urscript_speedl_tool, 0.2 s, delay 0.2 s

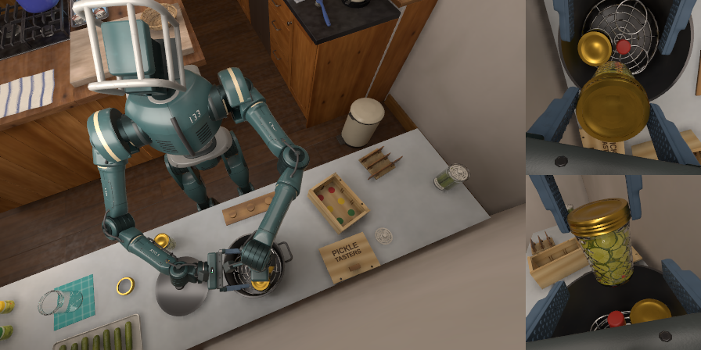R -125 882 68, 96 25 10, 10 0 -99, 100. L -59 833 78, 0 100 0, -1 0 100, 72. Base. Camera 1130, -6 90 42, 100 7 0

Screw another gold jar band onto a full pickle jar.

speedl(in_tool([0.009, -0.009, 0.055, 0.00, 0.00, 0.00]), a=5) # right
rq_move(23) # right
speedl(in_tool([0.000, 0.000, 0.000, 0.00, 0.00, 0.00]), a=5) # left
rq_move(116) # left
set_base([0.000, 0.000, 0.00])
